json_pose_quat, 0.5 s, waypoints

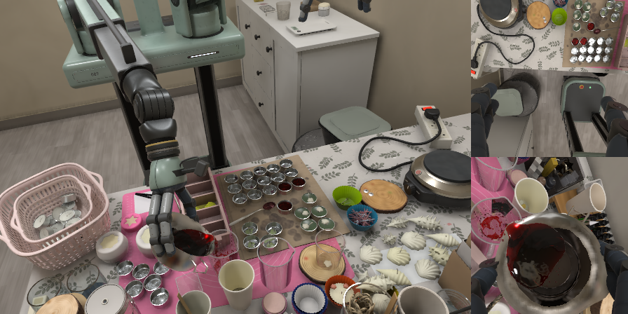R 832 -12 153, 60 -1 -80, 72 -42 55, 103, tips 0 -60 145, 12 62 147, -12 58 147. L 520 424 417, 0 0 -100, 0 -100 0, 126, tips 0 75 145, 12 -74 147, -12 -74 147. Camera 1255 39 638, -78 13 -61, 23 97 -9
{"right": {"position": [0.832, -0.012, 0.153], "rotation": [0.177, 0.800, 0.508, 0.264], "gripper": 0.103, "thumb": [0.000, -0.060, 0.145], "index": [0.012, 0.062, 0.147], "middle": [-0.012, 0.058, 0.147]}, "left": {"position": [0.520, 0.424, 0.417], "rotation": [0.001, -1.000, 0.000, -0.002], "gripper": 0.126, "thumb": [0.000, 0.075, 0.145], "index": [0.012, -0.074, 0.147], "middle": [-0.012, -0.074, 0.147]}}

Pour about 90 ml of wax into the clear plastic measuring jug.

{"right": {"position": [0.831, -0.009, 0.154], "rotation": [0.204, 0.793, 0.515, 0.255], "gripper": 0.088, "thumb": [0.000, -0.042, 0.147], "index": [0.012, 0.044, 0.149], "middle": [-0.012, 0.038, 0.148]}}
